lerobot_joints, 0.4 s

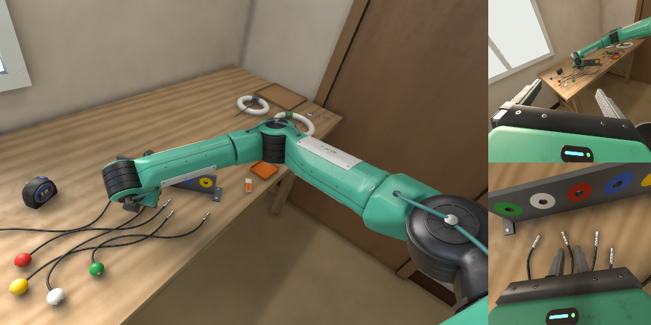R joints 51 70 -61 85 -127 97 124, 523 -656 18, -18 -46 -87, -93 36 0, 21. L joints 45 23 -19 109 -81 73 -56, 568 50 340, 6 -98 -17, -91 2 -42, 110. Torso joints 596. Camera 500 -113 642, -32 -71 -63, -95 25 20
{"right_j1.pos": 50.8, "right_j2.pos": 69.7, "right_j3.pos": -61.0, "right_j4.pos": 84.7, "right_j5.pos": -126.8, "right_j6.pos": 97.3, "right_j7.pos": 124.0, "right_grip.pos": 19, "left_j1.pos": 44.8, "left_j2.pos": 23.0, "left_j3.pos": -18.7, "left_j4.pos": 108.6, "left_j5.pos": -81.0, "left_j6.pos": 72.5, "left_j7.pos": -56.1, "left_grip.pos": 100, "t1.pos": 595.6}

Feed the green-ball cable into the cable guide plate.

{"right_j1.pos": 51.0, "right_j2.pos": 70.0, "right_j3.pos": -60.8, "right_j4.pos": 85.5, "right_j5.pos": -126.6, "right_j6.pos": 98.0, "right_j7.pos": 124.8, "right_grip.pos": 23, "left_j1.pos": 44.8, "left_j2.pos": 23.0, "left_j3.pos": -18.7, "left_j4.pos": 108.6, "left_j5.pos": -81.0, "left_j6.pos": 72.5, "left_j7.pos": -56.1, "left_grip.pos": 100, "t1.pos": 595.7}
